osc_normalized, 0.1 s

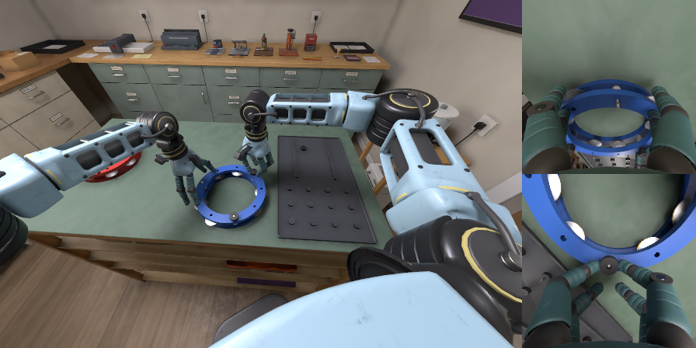R 496 -205 56, 0 0 -100, 89 46 0, 22, tips 18 -19 131, 19 19 131, -19 17 131, -19 -16 131. L 517 -13 47, -13 -17 -98, 79 -61 0, 112, tips 19 66 131, 19 -66 131, -19 -66 131, -19 66 130. Base. Head -26 49. Camera 120 -35 498, 59 -29 -76, -44 -90 0

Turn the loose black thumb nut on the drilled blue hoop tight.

[-0.025, 0.000, 0.000, 0.001, 0.001, -0.345, 0.94, 0.000, 0.029, -0.020, 0.000, -0.047, -0.025, 0.000, -0.044, -0.025, 0.000, 0.043, -0.026, 0.000, 0.000, 0.000, 0.000, 0.000, 0.000, -1.00, 0.000, 0.000, 0.000, 0.000, 0.000, 0.000, 0.000, 0.000, 0.000, 0.000, 0.000, 0.000, 0.000, 0.000, 0.000, 0.000, 0.000]
